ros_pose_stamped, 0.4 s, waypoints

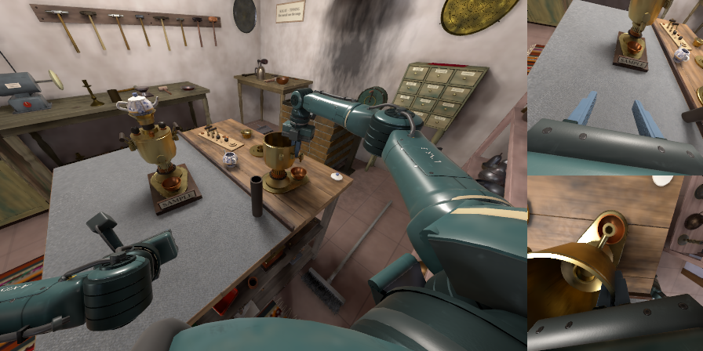R 593 -426 183, 1 0 -100, -84 -55 -1, 3. L 423 91 181, 79 6 -61, 8 -100 0, 63. Base. Head -27 38. Camera 107 -40 549, 70 -35 -62, -45 -89 0
right_pose: {position: {x: 0.5934, y: -0.4264, z: 0.1830}, orientation: {x: -0.879, y: 0.477, z: -0.002, w: 0.003}}
right_gripper: {position: 0.0031}
left_pose: {position: {x: 0.4227, y: 0.0911, z: 0.1807}, orientation: {x: -0.898, y: -0.039, z: -0.439, w: 0.016}}
left_gripper: {position: 0.0632}
base: {forward: 0.0000, left: 0.0000, turn_left: 0.000}
head: {pan: -0.468, tilt: 0.665}

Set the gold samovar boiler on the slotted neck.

right_pose: {position: {x: 0.5939, y: -0.4253, z: 0.1828}, orientation: {x: -0.879, y: 0.477, z: -0.003, w: 0.003}}
right_gripper: {position: 0.0181}
left_pose: {position: {x: 0.4220, y: 0.0915, z: 0.1811}, orientation: {x: -0.898, y: -0.040, z: -0.439, w: 0.016}}
base: {forward: -0.0001, left: 0.0001, turn_left: 0.000}
head: {pan: -0.467, tilt: 0.665}
